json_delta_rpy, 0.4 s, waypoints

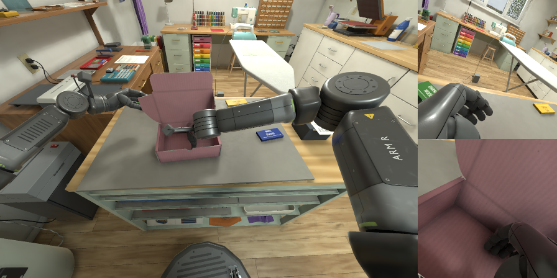R 533 -13 27, 1 10 -99, 100 9 2, 59, tips 15 9 124, 21 84 126, 4 83 125, -13 85 121, -27 86 109. L 677 152 138, 1 -88 -48, -100 1 -4, 38, tips 15 -21 124, 21 -73 125, 4 -74 125, -13 -74 121, -27 -77 109. Base. Head -9 39. Camera 155 -13 468, 66 -12 -74, -16 -99 3

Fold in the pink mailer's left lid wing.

{"right": {"position": {"x": -1.9, "y": -0.2, "z": -8.1}, "rotation": {"roll": 0.0, "pitch": 0.7, "yaw": 0.2}, "grip": 0.64, "thumb": {"thumb_x": 0.1, "thumb_y": 0.0, "thumb_z": 0.2}, "index": {"index_x": 0.0, "index_y": -0.7, "index_z": 0.0}, "middle": {"middle_x": 0.0, "middle_y": 5.0, "middle_z": 2.0}, "ring": {"ring_x": 0.0, "ring_y": 0.2, "ring_z": 0.0}, "little": {"little_x": 0.0, "little_y": -0.2, "little_z": 0.0}}, "left": {"position": {"x": -20.6, "y": -2.2, "z": -0.6}, "thumb": {"thumb_x": 0.6, "thumb_y": -0.4, "thumb_z": 0.4}, "middle": {"middle_x": 0.0, "middle_y": 0.7, "middle_z": 0.1}, "ring": {"ring_x": 0.0, "ring_y": 0.1, "ring_z": 0.0}, "little": {"little_x": -0.1, "little_y": 0.2, "little_z": 0.0}}, "base": {"forward": 0.1, "left": 0.1, "turn_left": 0.0}}
